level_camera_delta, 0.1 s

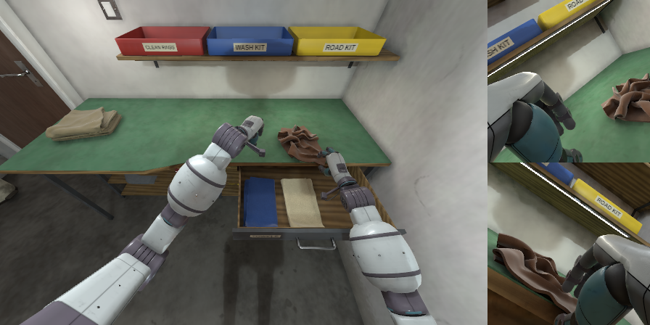R 376 586 522, 0 68 73, 0 -73 68, 35, tips 21 29 153, 30 83 155, 6 85 154. L 55 464 552, 17 89 43, -33 46 -82, 32, tips 21 -32 153, 30 -84 155, 6 -85 154. Base. Head 0 49. Camera 1402, 0 75 66, 100 0 0

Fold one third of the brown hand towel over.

R500499497500500500491t500505500i500494500m500495500 L500500500500500500499t500500500i500500500m500500500 B500500500
